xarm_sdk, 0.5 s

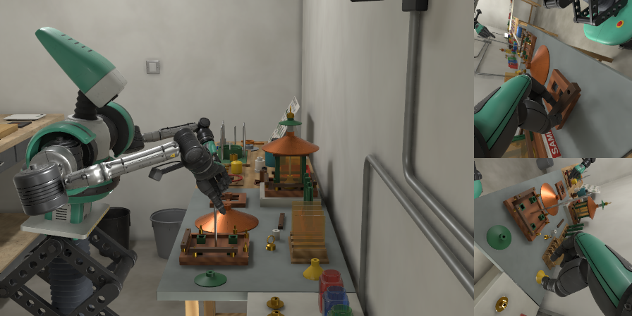R 470 -296 241, 46 5 -89, -13 99 -1, 19, tips 15 23 125, 15 71 125, 6 44 74, -10 40 66, -21 39 59. L 389 579 83, 49 -10 -87, 22 98 1, 4, tips 15 -34 124, 16 -61 125, 6 -44 68, -10 -41 61, -21 -40 54. Base. Camera 573 -1692 700, -4 97 -23, 100 4 -1
right.set_servo_cartesian([470.1, -296.2, 240.7, -179.3, 27.4, -172.0])
right.set_gripper_position(171)
right.move_thumb(14.7, 22.8, 124.7)
right.move_index(15.1, 70.6, 125.2)
right.move_middle(6.3, 43.7, 74.0)
right.move_ring(-9.8, 40.0, 65.8)
right.move_little(-21.3, 39.1, 59.3)
left.set_servo_cartesian([388.8, 578.8, 83.2, 179.6, 30.0, 167.3])
left.set_gripper_position(33)
left.move_thumb(14.8, -33.8, 124.4)
left.move_index(15.6, -61.3, 125.2)
left.move_middle(6.4, -43.9, 68.1)
left.move_ring(-9.7, -41.1, 60.5)
left.move_little(-21.4, -40.4, 54.5)
base.move(0.0, 0.0, 0.0)

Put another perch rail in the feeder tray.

right.set_servo_cartesian([470.3, -296.1, 241.1, -179.4, 27.4, -172.0])
right.set_gripper_position(173)
right.move_thumb(14.8, 22.9, 124.8)
right.move_index(15.0, 70.3, 125.1)
right.move_middle(6.2, 43.9, 74.2)
right.move_ring(-9.9, 39.9, 65.8)
right.move_little(-21.1, 39.1, 59.2)
left.set_servo_cartesian([414.8, 464.9, 95.3, 179.7, 30.0, 152.1])
left.set_gripper_position(3)
left.move_thumb(15.1, -39.8, 122.5)
left.move_index(16.0, -55.2, 123.4)
left.move_middle(6.4, -43.8, 66.3)
left.move_ring(-9.7, -42.1, 58.5)
left.move_little(-21.0, -40.4, 54.2)
base.move(0.2, 0.2, 0.0)
